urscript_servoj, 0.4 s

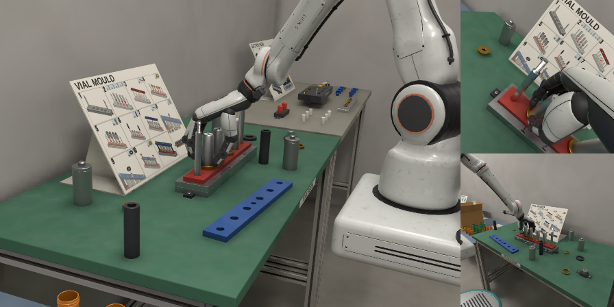R joints 26 18 124 68 30 -114, 579 -122 67, 3 4 -100, 97 24 4, 23, tips 24 51 172, 35 91 176, 6 100 176, -17 111 173, -39 114 155. Torso joints 507. Base. Camera 31 1015 480, 38 -88 -30, -91 -41 5
servoj([0.4465, 0.3134, 2.1656, 1.1862, 0.5234, -1.9838])
rq_move(212)
set_thumb([0.024, 0.051, 0.172])
set_index([0.035, 0.091, 0.176])
set_middle([0.006, 0.100, 0.176])
set_ring([-0.017, 0.111, 0.173])
set_little([-0.039, 0.114, 0.155])
set_torso([0.507])
set_base([0.000, 0.000, 0.0000])

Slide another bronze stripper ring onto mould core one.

servoj([0.4436, 0.3137, 2.1665, 1.1913, 0.5195, -1.9856])
rq_move(205)
set_thumb([0.024, 0.050, 0.172])
set_index([0.035, 0.093, 0.176])
set_middle([0.006, 0.102, 0.176])
set_ring([-0.017, 0.114, 0.173])
set_little([-0.039, 0.116, 0.155])
